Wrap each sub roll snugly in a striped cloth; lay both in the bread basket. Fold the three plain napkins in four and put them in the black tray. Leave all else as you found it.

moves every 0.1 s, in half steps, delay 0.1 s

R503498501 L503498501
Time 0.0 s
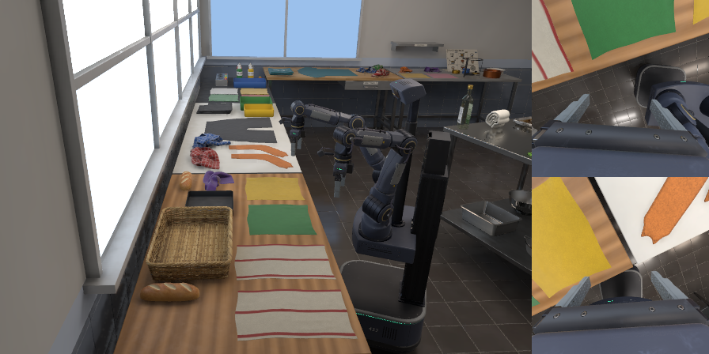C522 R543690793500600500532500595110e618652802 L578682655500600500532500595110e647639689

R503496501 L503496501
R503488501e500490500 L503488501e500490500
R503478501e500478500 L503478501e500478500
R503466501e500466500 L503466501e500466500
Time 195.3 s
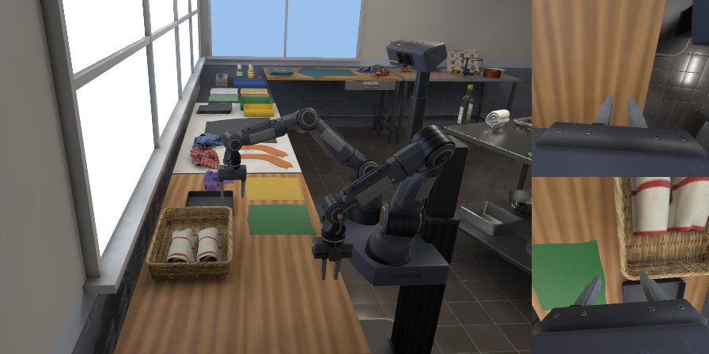C522 R469687655500600501400500492070e541614684 L551695533500600500600500508026e615591541

B500429500
B500427501
B500428500
B500428500
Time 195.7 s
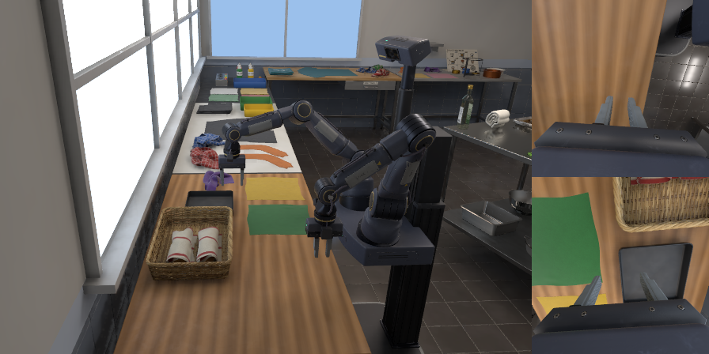C522 R467687686500600501400500492070e538614714 L549695563500600500600500508026e612591571

B500431500
B500435500
B499440500
B499444500
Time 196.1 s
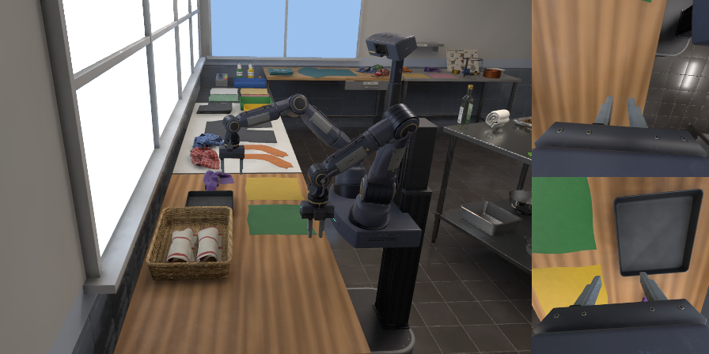C522 R465688714500600501400500492070e536614742 L546695592500600500600500508026e610591599

B500448500
B500456500
B500462500
B500469500
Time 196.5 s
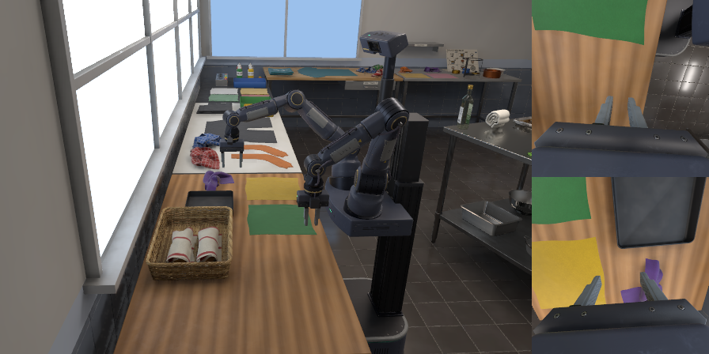C522 R463688734500600501400500492070e535614762 L545695612500600500600500508026e609591619

B500478500
B500486500
hold
hold
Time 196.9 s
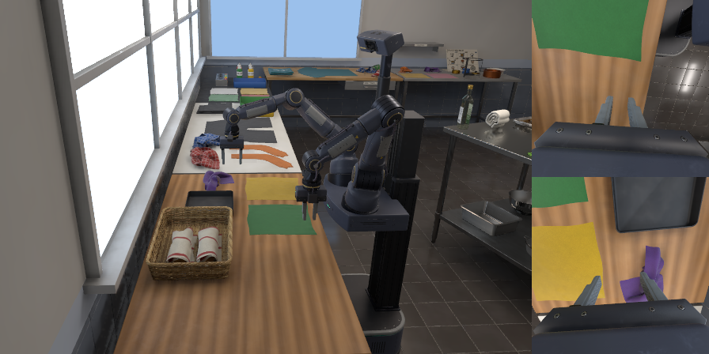C522 R463688741500600500400500492070e534614769 L545695618500600500600500508026e608591626

hold
R505498492500504500500 L503498505500496500500 B500499500
R509498487500510500497 L501498513500490500500
R512500478500516500500 L500498519500484500500
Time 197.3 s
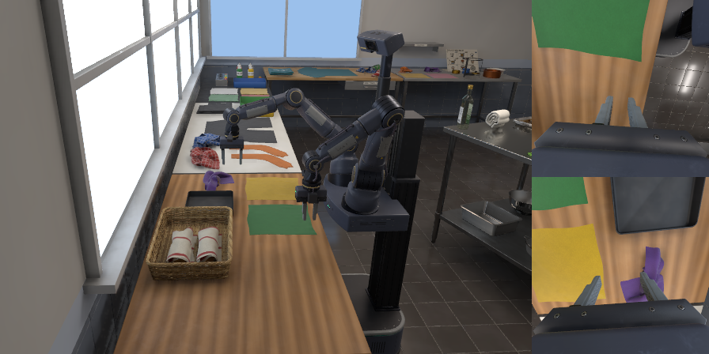C522 R463687739500600501400500496070e535613768 L545695619500600500599500511026e608591626

R515500467500522500500 L500500522500478500500
R519500455500528500500 L501500528500474500500
R522502453500532500500 L502500532500470500500
R524502452498534501494 L501500535500468500500
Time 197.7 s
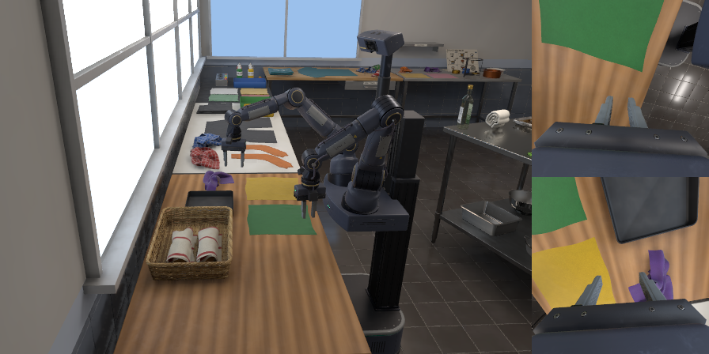C522 R467688730500600501401500515067e536612763 L544695625500600500596500529026e608591627

R521502451498532501491 L498500534500468500500
R523504450500532500500 L498500534500470500500
R523506450500532500496 L501502535500470500500
R523506450500532500500 L502502537500468500500
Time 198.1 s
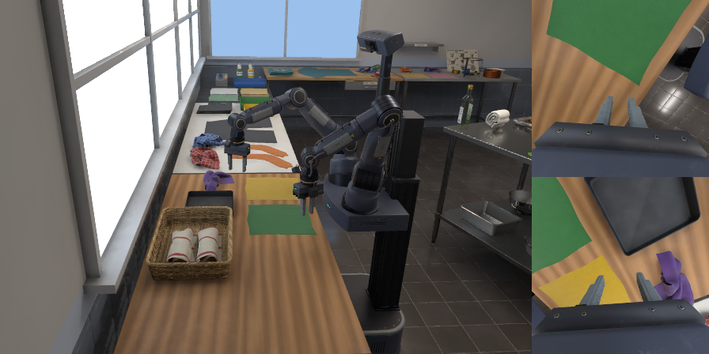C522 R471689720500600500408500539054e537610757 L544696632501600500586500550026e607591626

R524506452500532500497 L499502536501468502500
R524508452500532500500 L499504536501470502500
R524508449500532500497 L500504538500470500500
R526510448498534501500 L499506539500468500500
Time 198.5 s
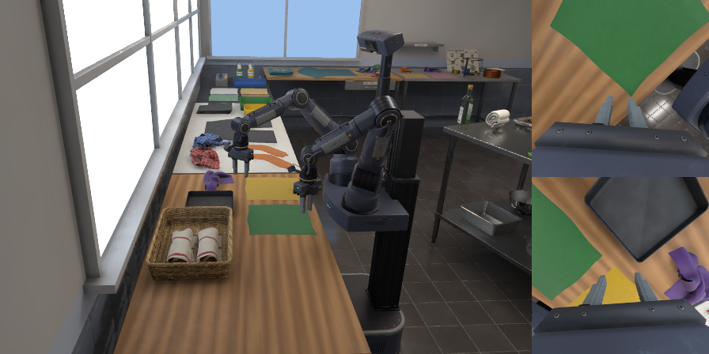C522 R476691708500600501420500560048e538610750 L543697640500600500572500569026e605592625

R524510452498532501497 L499506536500468500503
R524512449500532500500 L500506538500468500500
R526512448500532500497 L499506539500468500500
R525512451500532500500 L499508539500470500500
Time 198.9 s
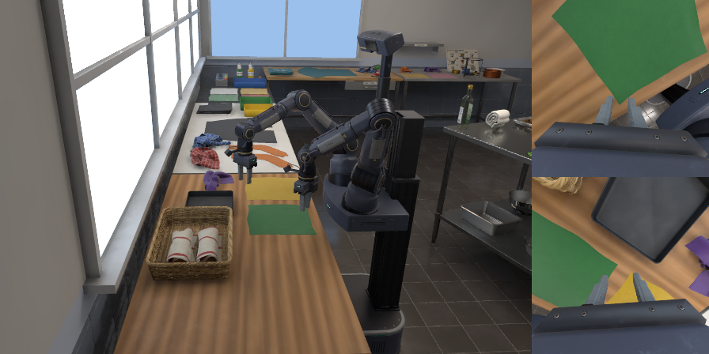C522 R481694697500600501437500577042e540610743 L542698647500600500554500584026e601593622

R524514449500532500496 L500510540500470500500
R523514450500532500500 L500510540500468500500e468516483
R524516449498534501500 L499510539500468500500e464516485
R526516448498534501500 L499510539501468502500e463512490
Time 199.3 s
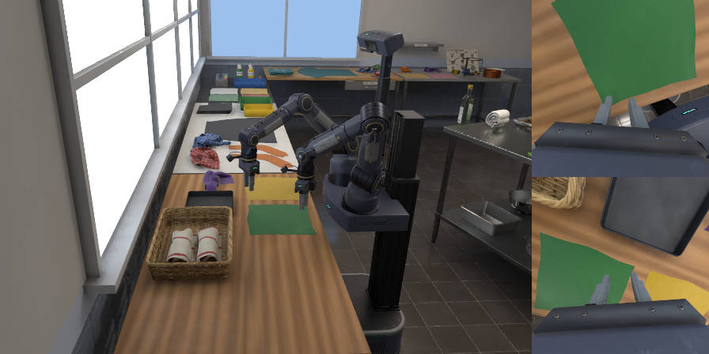C522 R486697686500600500457500590038e542612735 L542701655500600500534500594029e594596619

R527520450500532500495 L500512540501468502500e461510494
R527532450500532500500 L500514540500468500500e457512499
R527544450500532500500 L500518540500470500500e453514501
R525546453498528501500 L498528537500472500500
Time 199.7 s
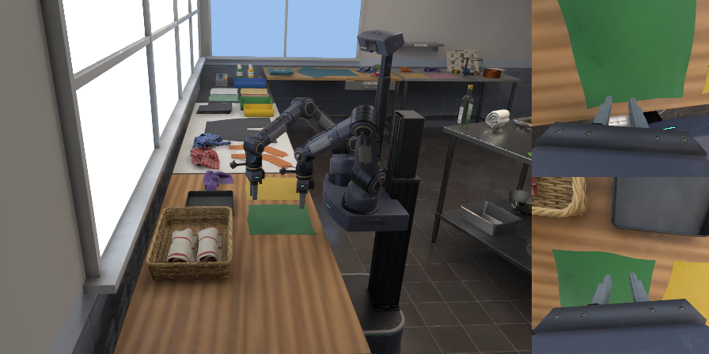C522 R492704675500600501480499598033e544616726 L541704663500600500511500599029e585599618

R522544460498524501500 L500540533500476500500
R515536471500520500500 L500538526500482500500
R513524480500514500497 L501530521500486500500
R508512490 L500516512
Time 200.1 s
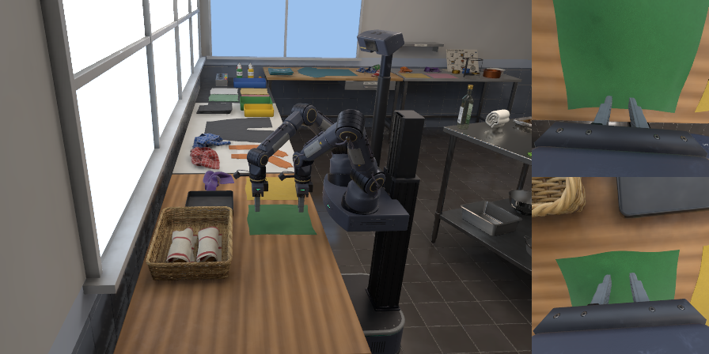C522 R495712668500600501495499600033e544620719 L541712669500600500497500600029e574603619

R503502498498502501500
hold
hold
R502498503
hold
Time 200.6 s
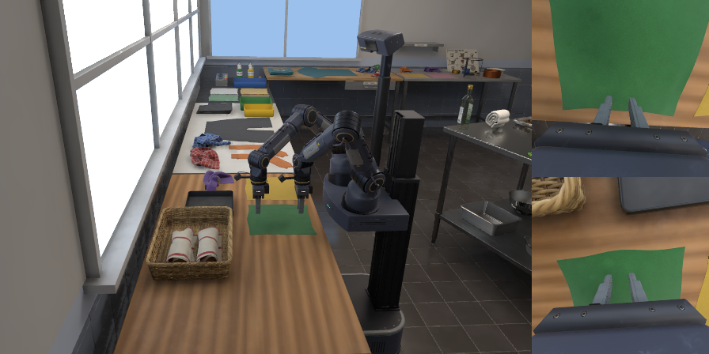C522 R495713667500600500496500600030e544620719 L541713669500600500496500600029e573603619

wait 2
R501502502 L501502502
R501508502 L501508502
R502514503 L502514503
R502518503 L502518503
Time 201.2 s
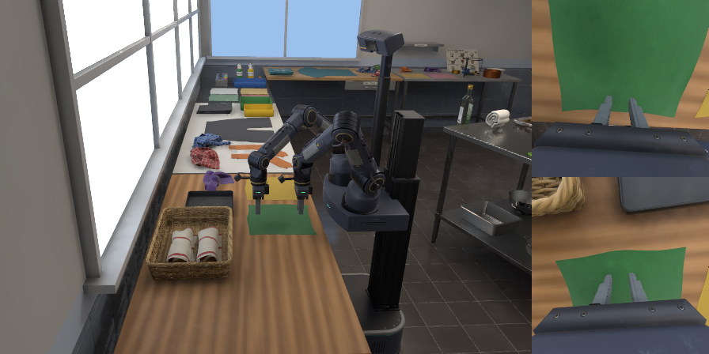C522 R495714667500600500496500600030e544621719 L541714669500600500496500600029e571604619

R500522504 L502522503
R500524504 L504524502
R502522503 L502522503
R501520502 L501520502
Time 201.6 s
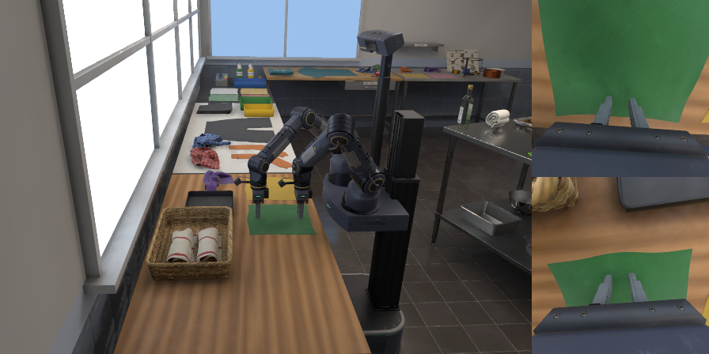C522 R495719668500600500496500600030e543623718 L541719670500600500496500600029e567607619

R501516502 L501516502
R501510502 L501510502
L501504502501500502500
hold
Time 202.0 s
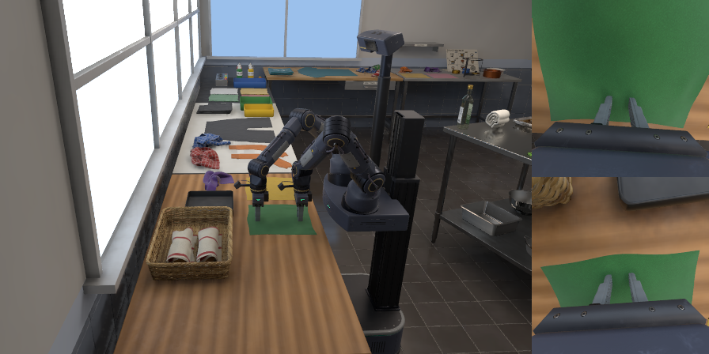C522 R495722668500600500496500600030e542624717 L541722669500600500496500600029e564608619

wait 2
R502500503
R502502503 L502500503
R501504502 L502502503
hold
R501504502500500500490 L503502501500500500490
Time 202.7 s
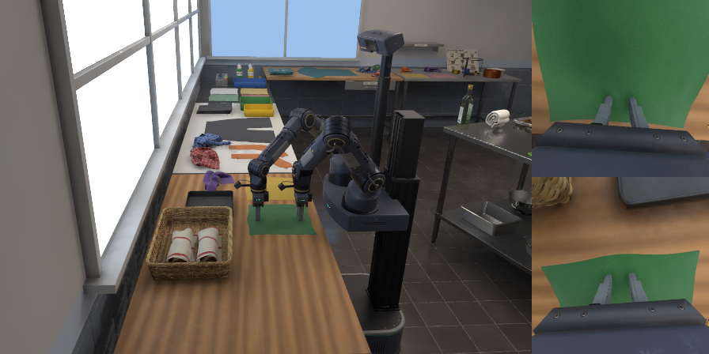C522 R495722668500600500496500600030e542625717 L541722670500600500496500600029e564608620

hold
hold
L501504502
R502506503
L501502502
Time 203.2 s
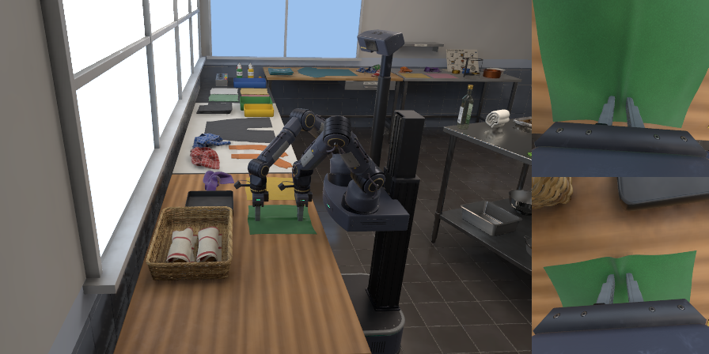C522 R495722668500600500496500600020e542625717 L541722670500600500496500600020e564608620

R502504503502500499490 L501502502500500500490
hold
R501504502500500500500
hold
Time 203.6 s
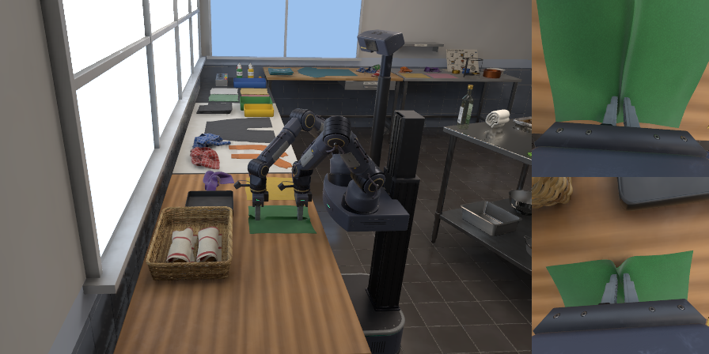C522 R495722668500600500496500600011e542625717 L541722670500600500496500600010e564608620

hold
R502506503
hold
R502504503
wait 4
R502506503 L503504501
hold
L503502501
hold
R502504503
hold
hold
hold
R502506503 L503504501
hold
hold
L503502501
R502504503
hold
hold
R502506503
L503504501
hold
R502504503
L503502501
R502506503
hold
hold
R502504503 L503504501
hold
hold
R502506503 L503502501
hold
hold
hold
R502504503 L503504501
hold
hold
R502506503 L503502501
hold
hold
hold
R502504503 L503504501
R502504503500500500495 L503504501500500500495
R501506502500500500495 L503504501500500500495
R502506503500500500495 L503502501500500500495
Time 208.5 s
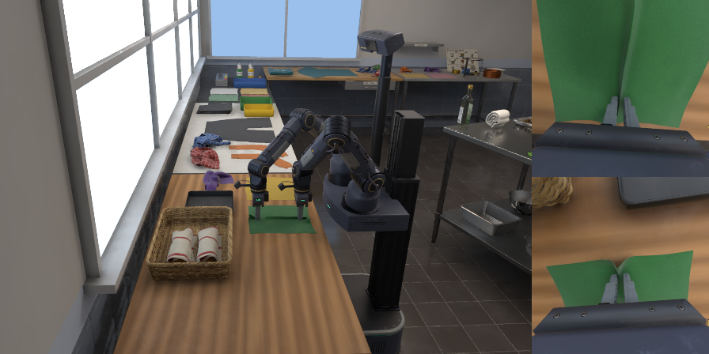C522 R495722668500600500496500600010e542625717 L541722669499600500496500600010e565608620

hold
R502504503
L504504502
hold
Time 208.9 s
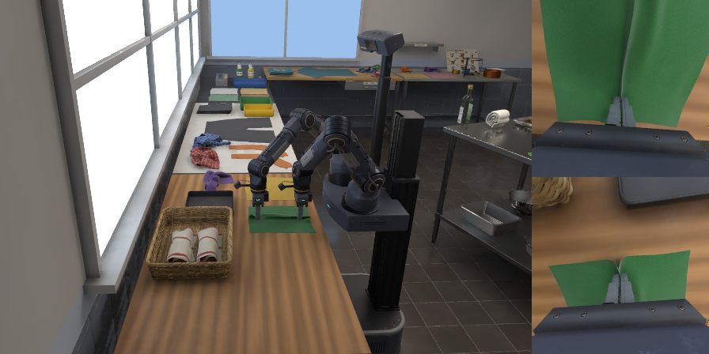C522 R495722668500600500496500600002e542625717 L541722669499600500496500600002e565608620

R502506503
L504502502
hold
hold
R502504503
L503504501
hold
hold
R502506503
L504502502
hold
hold
R502504503 L504504502
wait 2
R502506503
L503502501
hold
R502504503
L504504502
hold
R501506502
hold
L503502501
R502504503
